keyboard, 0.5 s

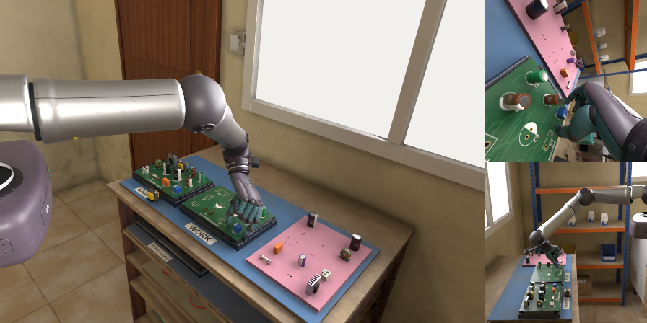R 21 549 708, -34 86 -37, 74 0 -68, 31, tips 15 15 124, 15 79 125, 6 43 73, -10 40 63, -21 39 58. Camera 1407, 3 45 89, 100 -6 0

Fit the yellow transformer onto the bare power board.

> r13 ring 0 0 2
